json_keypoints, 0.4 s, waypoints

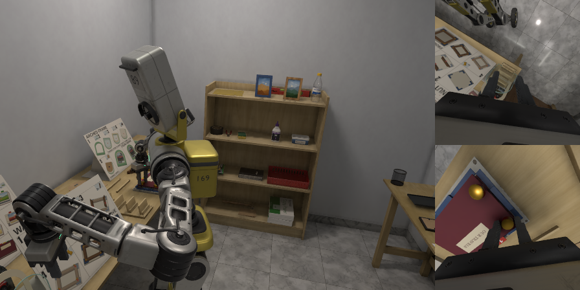R 131 -555 50, 0 0 -100, 82 58 0, 31. L 338 368 311, -5 -26 -97, 19 95 -26, 36. Base. Camera 149 1017 846, -25 -91 -34, -97 25 6
{"right": {"points": [131.7, -554.5, 169.9, 110.6, -569.3, 50.0, 152.1, -539.9, 49.8]}, "left": {"points": [344.2, 399.1, 427.1, 343.7, 394.6, 304.0, 333.1, 341.8, 318.6]}, "base": [0.0, 0.0, 0.000]}

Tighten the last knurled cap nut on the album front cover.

{"right": {"points": [131.6, -554.4, 169.9, 114.1, -573.3, 50.0, 148.5, -535.9, 49.8]}, "base": [-0.3, 0.0, 0.000]}
